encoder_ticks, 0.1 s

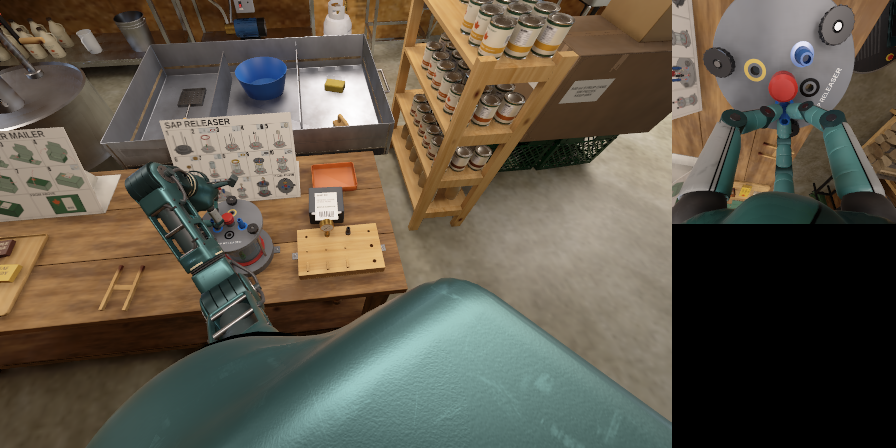R joints 7 37 84 -27 -90 -143, 597 -118 219, 0 -1 -100, -61 79 -1, 7, tips 0 -11 152, 10 6 152, -10 6 151. Torso joints 759. Base. Head -46 57. Camera 78 -50 840, 37 -39 -84, -72 -69 0
2130,2474,3001,1736,1020,425,7,0,-11,152,10,6,152,-10,6,151,759,0,0,2048,1524,2700

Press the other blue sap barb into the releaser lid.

2131,2471,2998,1736,1026,427,12,0,9,139,-15,-11,133,14,-9,132,759,0,0,2048,1524,2700
